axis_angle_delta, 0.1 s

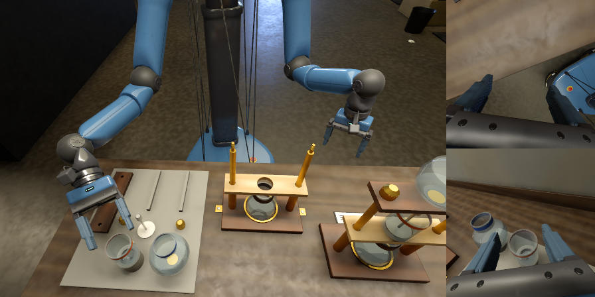R 737 -380 147, 83 36 -42, 39 -92 0, 72. L 521 300 79, 9 0 -100, -71 -70 -6, 94. Base. Camera 983 -155 648, -67 9 -74, 15 99 -2

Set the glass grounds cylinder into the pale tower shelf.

right position: 0.4 0.2 -1.3
base: 0.0 0.0 0.0
